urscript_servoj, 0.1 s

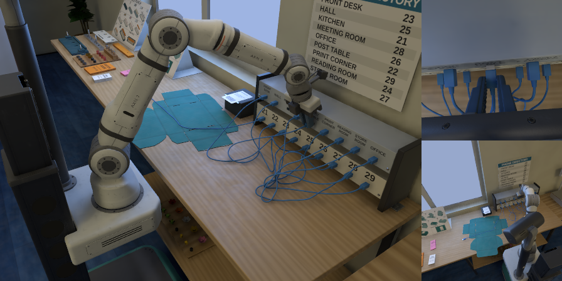R joints 22 24 91 14 43 -30, 659 -209 169, 42 0 -91, -1 -100 0, 14. Torso joints 353. Base. Camera -147 -878 745, 45 71 -55, 84 -54 0
servoj([0.3923, 0.4166, 1.5897, 0.2387, 0.7482, -0.5300])
rq_move(223)
set_torso([0.353])
set_base([0.000, 0.000, 0.0000])

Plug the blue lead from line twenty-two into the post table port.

servoj([0.3847, 0.4417, 1.5636, 0.2448, 0.7308, -0.5284])
rq_move(255)
